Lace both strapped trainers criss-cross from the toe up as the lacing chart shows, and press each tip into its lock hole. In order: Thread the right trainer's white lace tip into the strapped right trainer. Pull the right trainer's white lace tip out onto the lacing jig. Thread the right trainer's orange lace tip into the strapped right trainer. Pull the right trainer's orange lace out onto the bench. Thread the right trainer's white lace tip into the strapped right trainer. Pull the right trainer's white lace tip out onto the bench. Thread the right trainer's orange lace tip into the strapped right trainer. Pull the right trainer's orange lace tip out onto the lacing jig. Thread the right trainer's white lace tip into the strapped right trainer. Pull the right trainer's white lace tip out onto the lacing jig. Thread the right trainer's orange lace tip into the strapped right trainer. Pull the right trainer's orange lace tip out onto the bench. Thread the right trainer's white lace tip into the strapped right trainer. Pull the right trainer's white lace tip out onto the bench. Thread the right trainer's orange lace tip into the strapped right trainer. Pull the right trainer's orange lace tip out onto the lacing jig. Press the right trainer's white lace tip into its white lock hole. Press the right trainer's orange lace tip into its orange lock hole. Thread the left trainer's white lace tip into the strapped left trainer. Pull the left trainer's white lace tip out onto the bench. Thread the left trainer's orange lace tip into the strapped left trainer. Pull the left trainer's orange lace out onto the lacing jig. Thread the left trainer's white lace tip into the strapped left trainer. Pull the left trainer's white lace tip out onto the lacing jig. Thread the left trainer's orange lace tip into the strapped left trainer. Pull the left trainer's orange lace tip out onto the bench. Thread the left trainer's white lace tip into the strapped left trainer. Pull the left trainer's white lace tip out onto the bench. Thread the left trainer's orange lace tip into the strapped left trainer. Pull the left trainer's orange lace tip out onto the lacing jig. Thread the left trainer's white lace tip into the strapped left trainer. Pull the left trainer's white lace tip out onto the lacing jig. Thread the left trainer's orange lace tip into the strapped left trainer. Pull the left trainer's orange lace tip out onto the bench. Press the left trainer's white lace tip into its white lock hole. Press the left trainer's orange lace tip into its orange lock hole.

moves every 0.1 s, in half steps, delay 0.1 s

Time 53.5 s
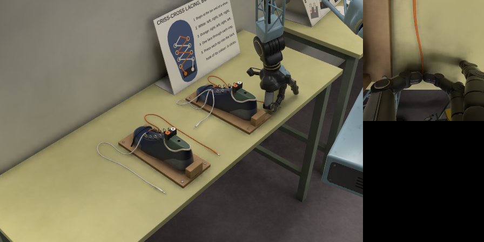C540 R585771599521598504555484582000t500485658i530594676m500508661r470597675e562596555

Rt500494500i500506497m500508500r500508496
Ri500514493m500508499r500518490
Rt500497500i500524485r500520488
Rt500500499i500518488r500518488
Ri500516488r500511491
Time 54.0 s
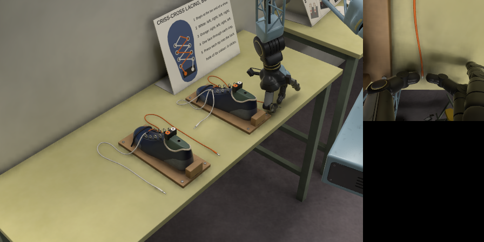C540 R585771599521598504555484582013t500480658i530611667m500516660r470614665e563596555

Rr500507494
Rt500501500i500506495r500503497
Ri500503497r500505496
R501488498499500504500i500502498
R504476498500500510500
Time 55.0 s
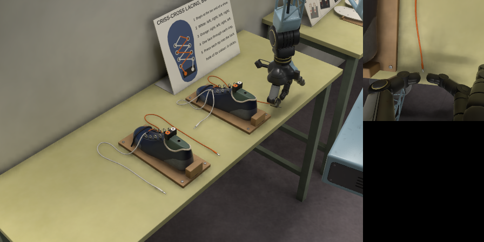C540 R587765598505600502558496582012t500481658i530626656m500517660r470625657e583586561

hold
R501502498
hold
hold
R487514508500490500500
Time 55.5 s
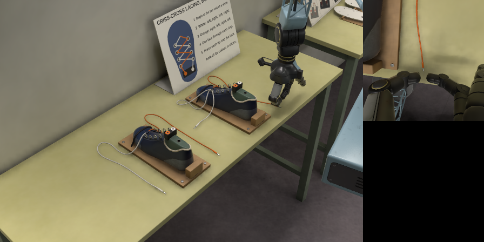C540 R587764598501600502558498582012t500481658i530625657m500517660r470625657e591585563

R474530515500480500500
R474536515500478500500
R483530510500484500500
R492522504
R496520502
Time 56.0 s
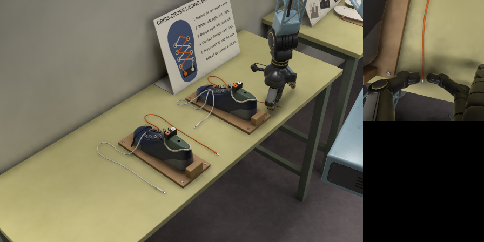C540 R583771601501600501546498589012t500481658i530625657m500517660r470625657e589591565

R499512502
hold
hold
Rt500502501m500497501
Rt500504501m500496501
hold
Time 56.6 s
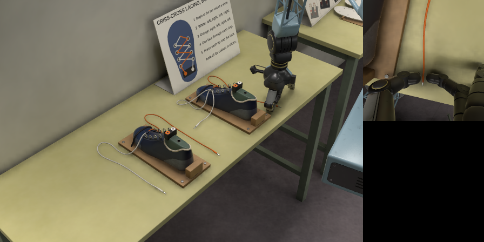C540 R582773601501600501546498589010t500482657i530625657m500515660r470625657e589593566

Rt500503501m500496501
Rt500503501m500496501
Rt500503501m500496501
Rt500503501m500496501
Rt500503501
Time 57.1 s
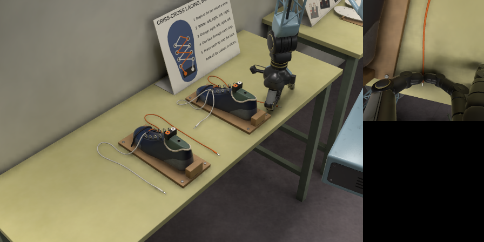C540 R582773601501600502546498589000t500487657i530625657m500509660r470625657e588593566

Rt500501499m500496498r500499501
Ri500498502m500496497r500497502
Rt500502498i500497503m500494497r500497503
Rt500503499i500496503r500496503
Ri500496503m500493497r500494505
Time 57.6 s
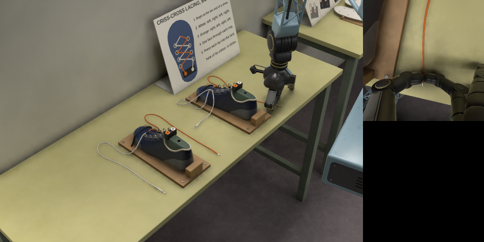C540 R582773601501600502546498589000t500488657i530623659m500508659r470623659e589593566

Rt500504499i500497502r500496503
R499494502500498500500i500494504m500492496
R492474507499496502500t500505498i500494505m500491496
R484450515498492506500i500495504m500491495r500501499
R475432524497490508500t500506497i500496503m500490494r500502498
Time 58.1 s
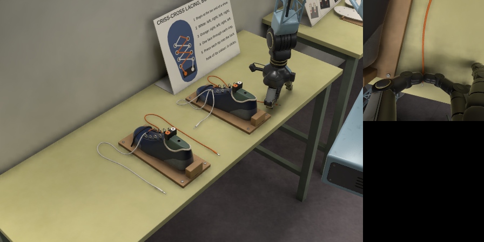C540 R581769602500600502544499590000t500488658i530615665m500508660r470615665e589592565

R460428533496484509500t500507496i500496503m500489493r500502498
R444434541493478510500i500496503r500502498
R434444545492470511500t500508496i500496502m500488493
R424456551490464513500i500498501m500487492
R416464552490462513500t500509495i500498501m500486491r500505496
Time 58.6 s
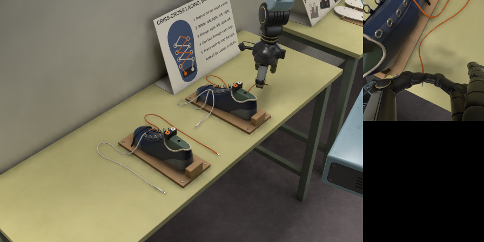C540 R568753611492600496525506597000t500488658i530609669m500508660r470610669e596583563

R410472553490460513500m500485491r500505496
R407476548490460513500t500509494i500498501m500484490
R407478540489460512500
R408482523490462510500t500510494i500498501m500483489r500504497
R409488502490466507500
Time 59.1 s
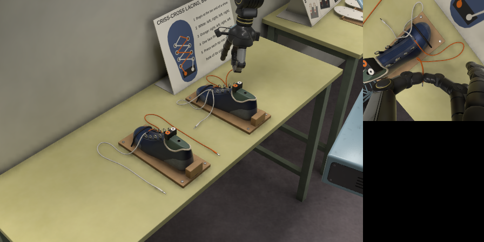C540 R544745623486597482488516598000t500488658i530607670m500508660r470610669e597592568

R409492474490470507500t500511493i500498501m500482488
R412496451492472507500
R418502436495476504500t500512493i500497502m500480487r500503498
R420504427495478504500t500513492i500497502m500480486r500502499e458508489
R428506429493480502500i500495503m500479486r500501499e464510491
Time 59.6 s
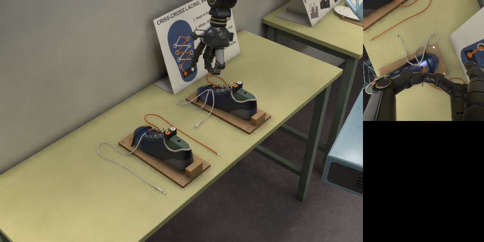C540 R522744613488595472463522590000t500488658i530604671m500508660r470611669e587600568

R444508438493482502500t500510494i500492504m500483490r500497502e469510492
R464510455496486502500t500508495i500492504m500486492r500496502e476510495
R485514476497490500500r500495503e490514500
R505514496497492500500r500496503
R522516511r500494503
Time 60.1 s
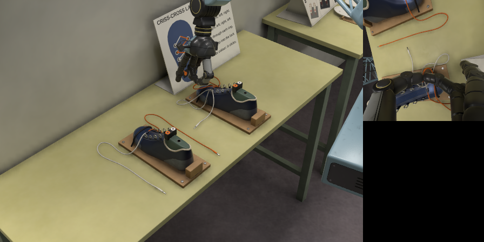C540 R512747601492594467450525583000t500488658i530596676m500508661r470607671e579603566

R525514514499498502500r500496502
R517508508r500499500
Rr500497501
hold
R500500500r500495502
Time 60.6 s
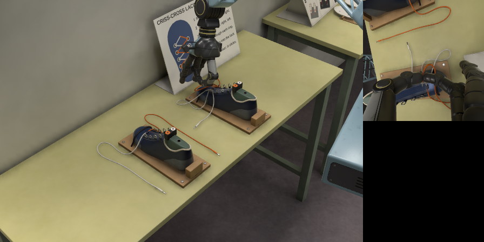C540 R515749603491594466449525582000t500488658i530595676m500508661r470601673e582605568

R509502504r500495502
R524508511
R535512516
R535514516
R526514512
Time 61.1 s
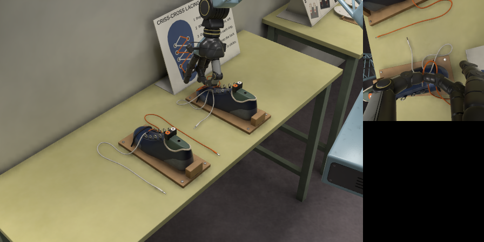C540 R520751605491594466449525582000t500488658i530595676m500508661r470596676e584606569

R515516506
R508514503
hold
hold
hold
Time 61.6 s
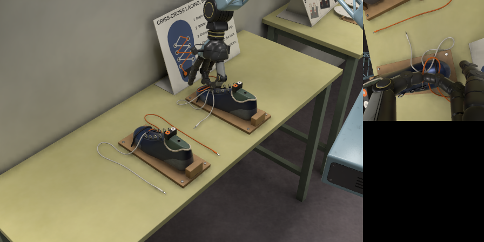C540 R524754607491594466449525582000t500488658i530595676m500508661r470596676e586608570

R506500502
R512502507
R517504510
R518504509
R517504508
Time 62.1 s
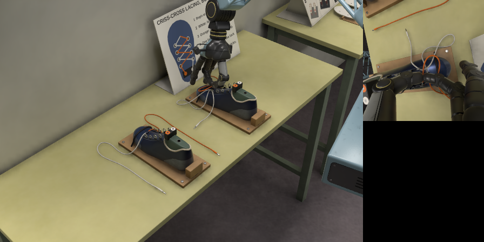C540 R526755608491594466449525582000t500488658i530595676m500508661r470596676e587609571

R514502508
R509502504
Rt500510494m500484490
Ri500498501r500498501
Rt500509495m500486491
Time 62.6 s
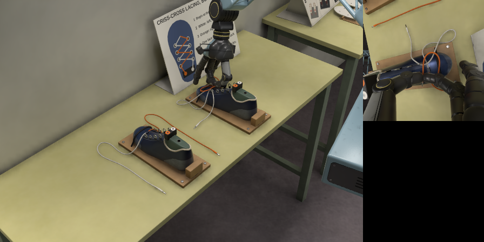C540 R528755609491594466449525582000t500488658i530594676m500508661r470595676e589609571

Ri500499500r500499501
Rt500505496i500508496m500492494r500507496
Rt500498498i500519490m500501497r500517491
Rt500494500i500521488m500508499r500523486
Rt500493500i500516490m500509500r500520487
Ri500514489m500508501r500515488
R500500500i500511491r500509492
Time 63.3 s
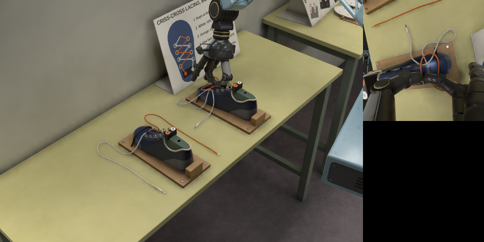C540 R529755609491594466449525582006t500484658i530614666m500513659r470615664e589609571

Rt500499500m500501500
hold
hold
R500498500
R500494503
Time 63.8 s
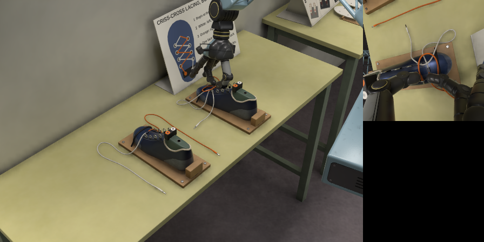C540 R528755609491594466449525582013t500481658i530624657m500517660r470624657e589609571

R502486504
R506480509502496501500
R512476514504490501500
R524478521509482504500
R532482524512476507500
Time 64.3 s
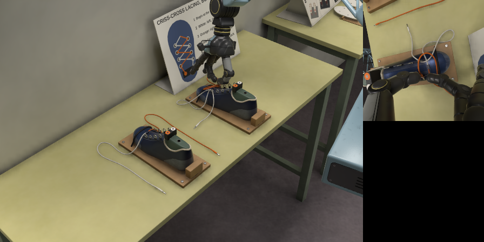C540 R530752611492594467446524581013t500481658i530624657m500517660r470624657e590607571

R525490516508482506500
hold
hold
hold
hold
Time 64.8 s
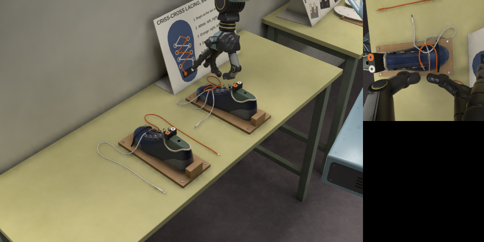C540 R534749615492595471436517575013t500481658i530624657m500517660r470624657e593603571

hold
R500500500
R500506500498494506500
R500516497493482520500
R500524497488472529500
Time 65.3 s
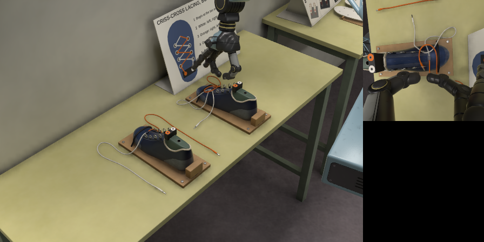C540 R534750615491595471435517574013t500481658i530624657m500517660r470624657e594604571

R500526500486470532500
R495524496488476526500
R495522494491484516500
R496520492494492508500
R499518492498498503500
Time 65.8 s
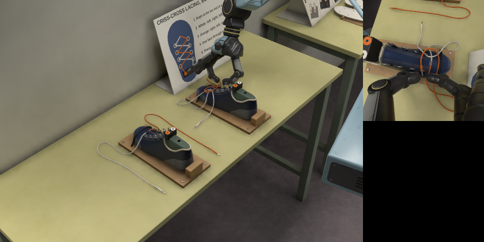C540 R533756614480588458418508556013t500481658i530624657m500517660r470624657e605619577

R499514494
R498506496
hold
hold
hold
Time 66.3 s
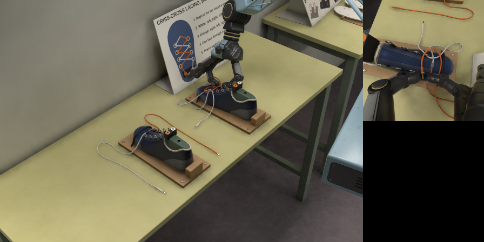C540 R533758612479588457417507555013t500481658i530624657m500517660r470624657e606621578

Rt500504500m500497500
R498500499t500505500m500495500
Rt500505500
Rt500504500m500495500
Rt500499500m500495500
Rm500495500
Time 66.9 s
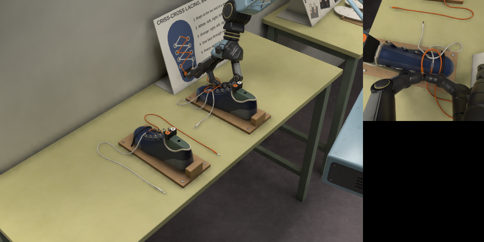C540 R533758612479588457417507555003t500485658i530624657m500511660r470624657e606621578

Rm500495500
Rt500503498i500499500m500495497r500500501
Rt500511495i500494505m500486491r500498502
R501500498t500517490i500493506m500477483r500493506
Rt500518489i500492506m500474481r500493506
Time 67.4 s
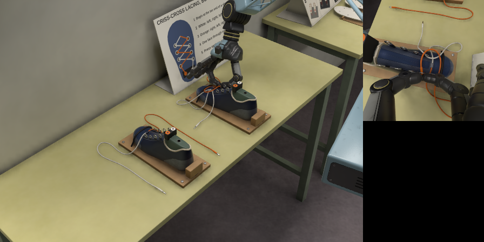C540 R532758612479588457417507555001t500485658i530621659m500509660r470624658e605621578

Rt500517489i500492506m500475482r500492506
Rt500514492i500492506m500479486r500492506
Rt500511494i500492505m500484490r500492506
R502500501i500492505r500492505
R505502506t500512493i500492505m500482488r500492505
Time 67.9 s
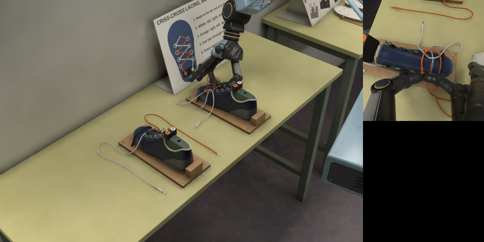C540 R533758612479588457417507555000t500486659i530609668m500509661r470612667e606621578

R510502513i500492505m500482489r500492505
R518502523503500500500i500492504m500482488r500492505
R530502530508502496500t500514491i500492504m500479486r500492505
R539500532517506490500i500493503m500483489r500492504e508466496
R549500532528510486500t500508495i500493503m500489494r500494503e506444492
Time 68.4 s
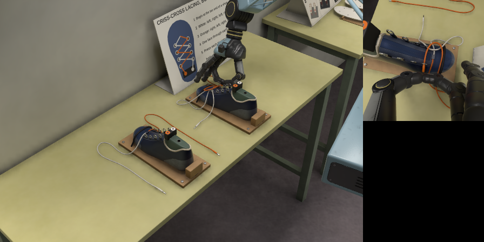C540 R537759617480589460418507556000t500488657i530598675m500505658r470600674e606622578

R558502533534514485500t500509495i500496502m500487493
R565506534532520487500t500511494i500499501m500484491r500497501
R569508534530524490500t500511493i500502499m500484490r500499500
R571512536528524493500t500512493i500503499m500483489r500501499
R572512537526524495500t500512492i500504498m500482488r500504498
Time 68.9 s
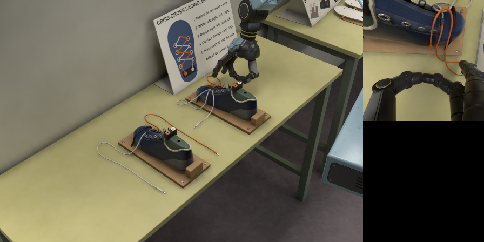C540 R553761627486598488429498570000t500488658i530594677m500505659r470594677e608606575

R569512534526524495500t500511493i500499500m500484490r500499500
R564512531526524492500t500506496i500492503m500490494r500491504
R546516519520520493500t500502498i500491504m500496498r500491504
R518520506515514494500t500499499m500501500r500493503
R493526490t500499499i500506497m500501500r500507497
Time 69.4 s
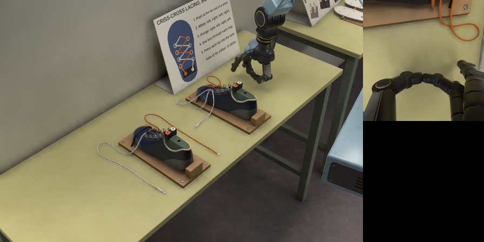C540 R568764635490599510444486581000t500487658i530589679m500506659r470589679e606599572

R473528480i500514494r500514494
R471528478501500498500i500517492r500517492
R480526487i500513493r500513493
R488520493t500504498i500509494m500495497r500509494
R495512496t500510494i500505497m500486491r500505497
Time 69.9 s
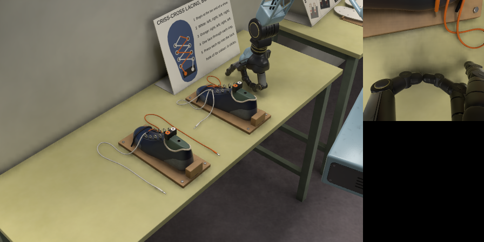C540 R563771631491599513445485582000t500486657i530605671m500507659r470605671e596602571

Rt500512492i500495503m500483488r500495503
R498500499t500507495i500492505m500489493r500492505
R498500499t500502498i500492505m500496497r500492505
Rt500498501i500491504m500502501r500491504
Rt500497501i500494503m500503502r500495503
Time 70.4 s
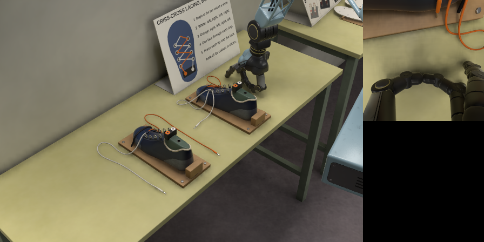C540 R562772631491599513445485582000t500487656i530601674m500506658r470601674e595603571

R502500501i500498500r500499500
Rt500496501i500508496m500504501r500508496
Rt500494501i500517490m500508501r500517490
Rt500493501i500522486m500510501r500520488
Ri500519487r500517488
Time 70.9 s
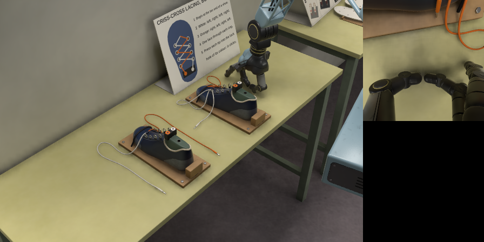C540 R563772631491599513445485582006t500484656i530607670m500513660r470608670e595603571

Rt500496502i500514489r500512490
R503498500m500501500r500508493
R511484506t500498503
R519468512m500499500
R522458517t500501501
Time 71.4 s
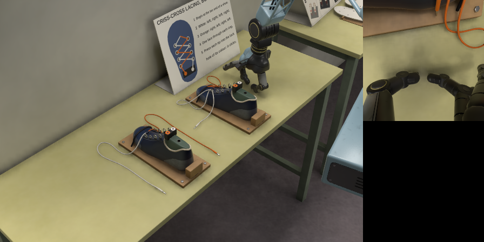C540 R564770632492599513445485582016t500479658i530624657m500518660r470624657e596602571

R524460515t500501500
R514476511t500502499
R505490504m500499500
hold
hold
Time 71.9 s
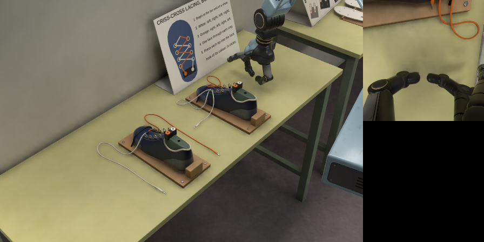C540 R568763634491599513445484582013t500481658i530625656m500517660r470624657e601597571

R469488482489498502500
R435474466477494500500
R417466458472492501500
R415466456472492501500
R417468458472494501500
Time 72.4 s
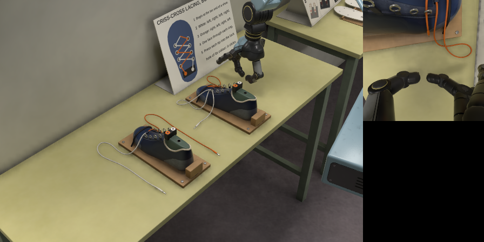C540 R555758627491600498442496581013t500481658i530625656m500517660r470624657e600597570

R417468458470494500500
R415468456469492502500
R423470460472494501500
R452480474482496501500
R480494487
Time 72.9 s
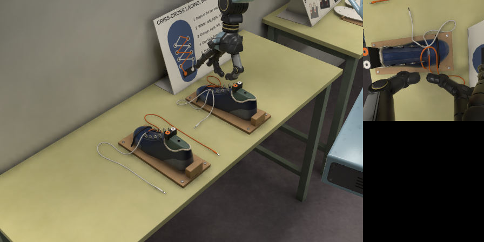C540 R535750616492596474437515576013t500481658i530625656m500517660r470624657e593602570

R497500498
hold
hold
R498500499
R501506498496494509500
R506518502486482525500
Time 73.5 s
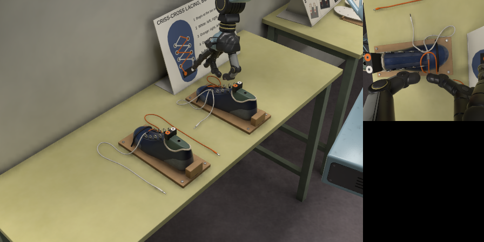C540 R534750615491596472437517576013t500481658i530625656m500517660r470624657e592603571

R511526506478474536500
R512530507474470541500
R504528501476474535500
R502524497481482526500
R499522494488490516500
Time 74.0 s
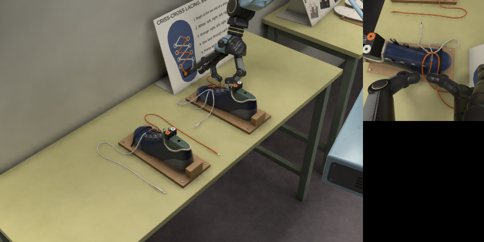C540 R535756615475585453419509558013t500481658i530625656m500517660r470624657e608623578

R496520492
R494514491e506516502
R496506495
hold
hold
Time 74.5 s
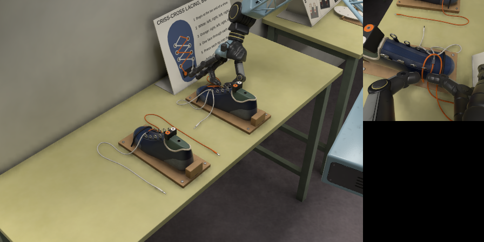C540 R535760614472580447416506554013t500481658i530625656m500517660r470624657e610632580

hold
R497498498t500503500m500496500
Rt500505500m500495500
Rm500495500
Rt500504500m500495500
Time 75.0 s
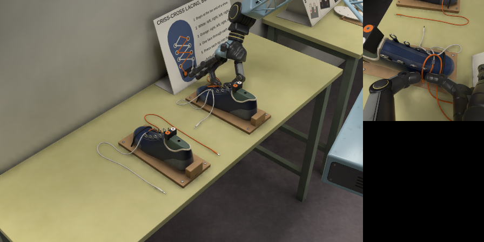C540 R534760614472580447416506554006t500484658i530625656m500513660r470624657e610632580

Rt500504500m500495500
Rt500504500m500495500
R503500500t500504500m500495500
Rt500504500m500495500
Rt500505499m500494499
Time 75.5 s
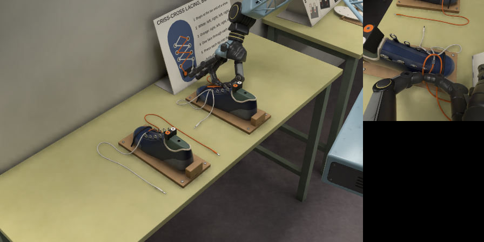C540 R535760614472580447416506554000t500488659i530625656m500508661r470624657e610632580

Rt500505499
R499500502t500504497i500499501m500493496r500499501
R501500506t500511492i500497503m500482488r500494505
R504500511t500517488i500494505m500473480r500493506
R508498513t500518486i500492506m500471477r500492506
